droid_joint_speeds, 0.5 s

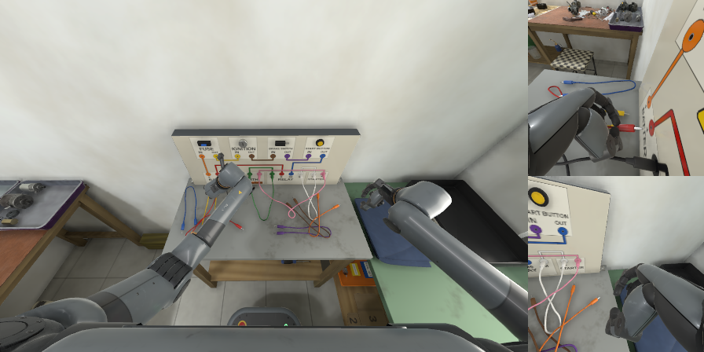R joints -19 61 -5 129 31 -61 79, 475 -351 168, 12 35 -93, 82 -56 -11, 11, tips 18 27 107, 26 65 109, 6 44 75, -13 40 67. L joints 24 5 -25 70 -18 -92 159, 626 216 52, 58 0 -81, 42 -85 31, 0, tips 16 -37 108, 24 -52 109, 6 -44 69, -13 -41 62. Torso joints 746. Base. Head 0 49. Camera 128 0 699, 66 0 -75, 0 -100 0

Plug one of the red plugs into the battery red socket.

[0.00, 0.00, 0.00, 0.00, 0.00, 0.00, 0.00, 0.89, 0.000, 0.000, 0.000, 0.000, 0.000, 0.000, 0.000, 0.000, 0.000, 0.000, 0.000, 0.000, 0.13, -0.02, 0.05, -0.14, 0.09, -0.05, -0.08, 1.00, 0.000, 0.000, 0.000, 0.000, 0.000, 0.000, 0.000, 0.000, 0.000, 0.000, 0.000, 0.000, 0.000, 0.000, 0.000, 0.000, 0.00, 0.00]
